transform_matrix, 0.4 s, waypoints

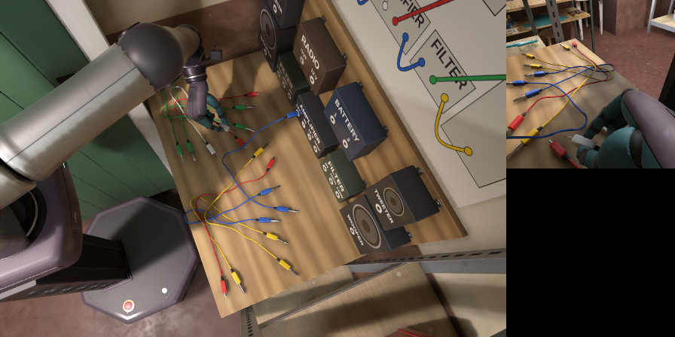R 502 151 68, 45 -47 -76, -73 -69 0, 2, tips 16 35 124, 16 59 125, 7 45 62, -10 43 56, -22 42 51. Base. Camera 404 -234 892, 15 27 -95, 92 -38 4
matrix: 0.524 -0.726 0.445 0.502 -0.556 -0.688 -0.467 0.151 0.645 -0.003 -0.764 0.068; gripper: 0.002; thumb: 0.016 0.035 0.124; index: 0.016 0.059 0.125; middle: 0.007 0.045 0.062; ring: -0.010 0.043 0.056; little: -0.022 0.042 0.051
base: 0.000 0.000 0.000

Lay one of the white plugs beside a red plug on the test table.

matrix: 0.727 -0.301 0.617 0.534 -0.230 -0.954 -0.193 0.194 0.647 -0.002 -0.763 0.104; gripper: 0.000; thumb: 0.017 0.043 0.121; index: 0.017 0.051 0.123; ring: -0.011 0.044 0.055; little: -0.021 0.041 0.051
